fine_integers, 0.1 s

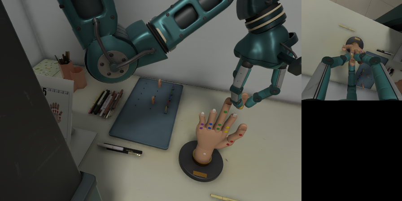R 198 -334 278, -15 -1 -99, 15 99 -3, 10, tips 0 -13 152, 12 7 151, -12 7 152. Base. Camera -163 -214 553, 72 19 -67, 28 -96 3
19779,-33361,27814,-2212,-29788,280,1022,0,-1283,15159,1198,692,15146,-1176,679,15223,0,0,0

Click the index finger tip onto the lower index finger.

19774,-33242,27409,-2684,-29910,252,0,0,163,14345,-772,-270,13971,983,-576,13767,10,3,0
